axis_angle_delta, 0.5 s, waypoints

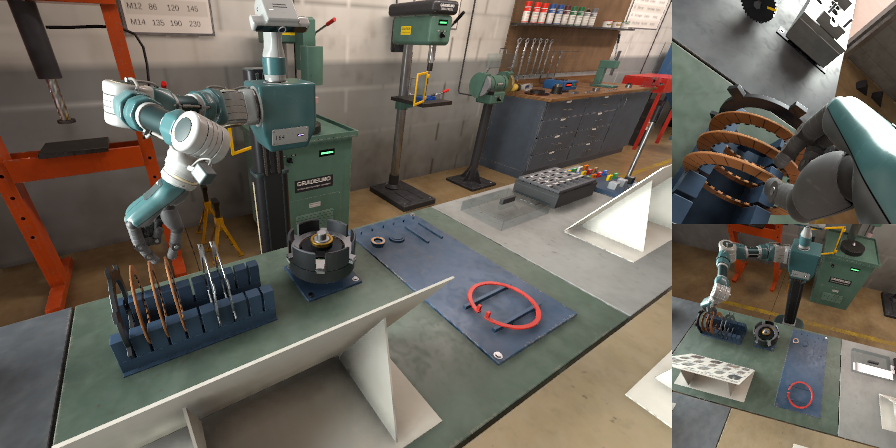R 587 -445 179, 0 0 -100, -1 -100 0, 3, tips 15 34 124, 16 61 126, 6 43 74, -10 40 66, -22 39 60. Base. Camera 1167 -427 524, -75 45 -49, 50 86 2

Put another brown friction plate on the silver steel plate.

position: 0.0 0.0 -2.0; rotation: 0.60 -0.47 -0.65 0.7; gripper: 0.2; thumb: 0.0 0.1 0.1; index: 0.0 -0.3 0.0; middle: 0.0 0.0 0.0; ring: 0.0 0.0 0.0; little: 0.0 0.0 0.0
base: 0.0 0.1 0.0
